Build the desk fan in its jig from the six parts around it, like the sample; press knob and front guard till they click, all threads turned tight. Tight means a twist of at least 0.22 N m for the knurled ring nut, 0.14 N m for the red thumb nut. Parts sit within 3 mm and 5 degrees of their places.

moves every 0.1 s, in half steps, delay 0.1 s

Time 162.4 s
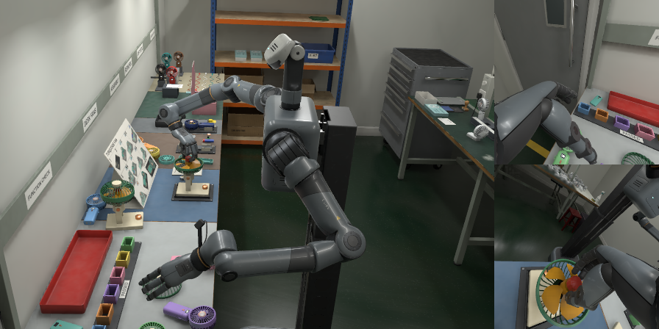C526 R440732739500600500579500439035t517521624i526573625m506573625r487540567e491646729 L447720514456577547574500568096t517513622i529394623m506393625r482393621e574690520

Rt500501500i500499500m500499500
Rt500506500i500495500m500495500
hold
R500500500500502500500t500505500i500495500m500495500
Rt500505500i500495500m500495500
R500500500500502500500i500495500m500495500
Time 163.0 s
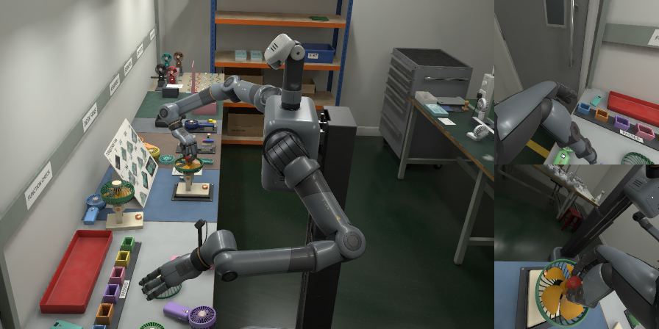C526 R440732739500600500579500438025t517526624i525568625m506568625r487540567e491646729 L447720514456577547574500568096t517513622i529394623m506393625r482393621e574690520

R500500500500502500500t500499500i499495500m500495500
R500500500500502500500t500504499i500498499m500498499
R500500500500502500500t501511497i500496498m500496498r500500498
Rt502517495i500494498m500494497r500500497
R500500500500510500500t502517495i499493498e499494502
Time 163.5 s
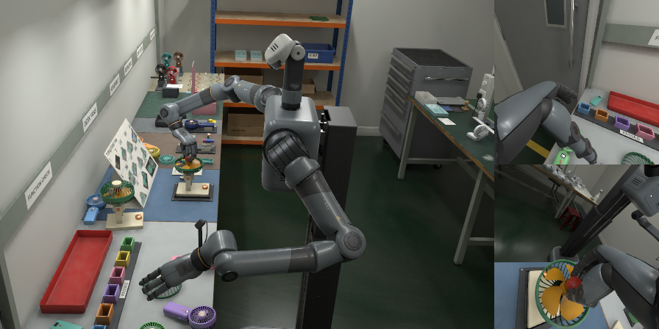C526 R440732739500600500578500437022t517527624i525565625m506565625r487540567e491647729 L447720514456577547574500568096t517513622i529394623m506393625r482393621e574690520

R501500498500546500500i499492498m500493497r500500497
R501500498500584500500r500500497
R501500498499602502500
R501500498499606502500r500500497
R501500498499606502500
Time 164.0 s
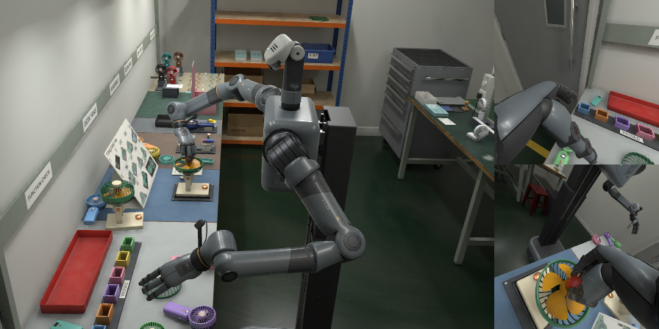C526 R440732739500600501536500407019t517529623i525565624m506565624r487540561e499645733 L447720514456577547574500568096t517513622i529394623m506393625r482393621e574690520

R500498497500606500500
R500498497500606500500t502515496r500501497
R498500499499608502500
R498500499499608502500
R498500499499606502500
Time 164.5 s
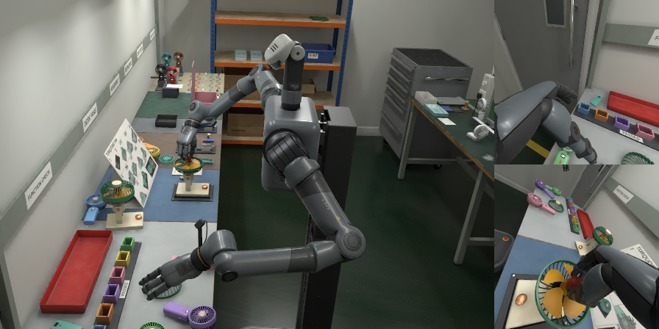C526 R440732738501600500442501419019t517529623i525565624m506565624r487541558e520635740 L447720514456577547574500568096t517513622i529394623m506393625r482393621e574690520

R498500499499606502500r500502499
R496500499500606500500
R496500499500606500500
R497500500503604500500
R497500500501604498500
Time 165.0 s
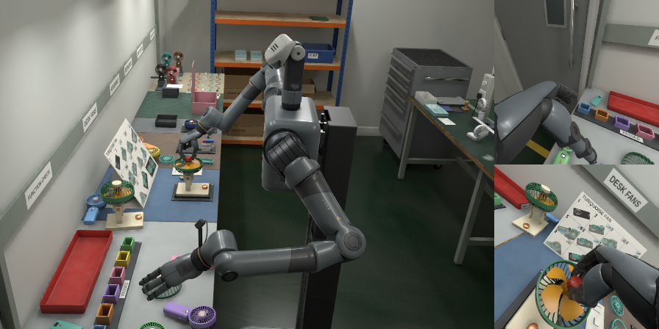C526 R440732738500600499400500505019t517529623i525565624m506564624r486543556e531625739 L447720514456577547574500568096t517513622i529394623m506393625r482393621e574690520

R496500502501606498500
R496500502501606498500
R496500502501606498500
R497502500501604498500
R497502500501604498500
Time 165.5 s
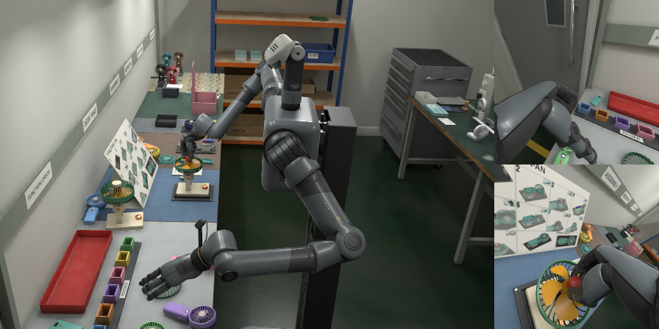C526 R440732739500600499450501586019t517528623i525565624m506564624r486543556e523631740 L447720514456577547573500568096t517513622i529394623m506393625r482393621e574690520

R496500502501606498500
R496500502501606498500
R496502502501606498500e430536479
R496502502501598498500
R497500500501562498500
